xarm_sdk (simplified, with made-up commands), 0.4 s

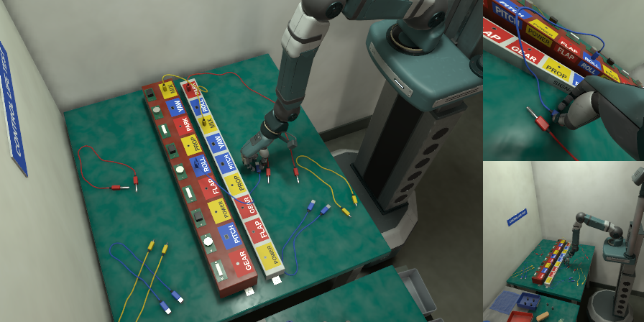R 535 31 22, -8 16 -98, 97 -20 -11, 4, tips 15 33 124, 16 60 125, 6 44 75. Base. Camera 879 729 1226, -21 -51 -83, -92 38 0
arm.set_servo_cartesian([535.3, 31.0, 21.9, -173.8, -8.0, 77.8])
arm.set_gripper_position(35)
arm.move_thumb(15.1, 32.9, 124.4)
arm.move_index(15.5, 60.0, 125.5)
arm.move_middle(6.2, 43.6, 74.7)
base.move(0.0, 0.0, 0.0)

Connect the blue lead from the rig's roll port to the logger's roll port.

arm.set_servo_cartesian([526.2, 32.9, 19.2, -173.7, -7.9, 77.8])
arm.set_gripper_position(34)
arm.move_thumb(14.6, 33.3, 124.9)
arm.move_index(15.2, 60.6, 125.5)
arm.move_middle(6.2, 43.5, 74.7)
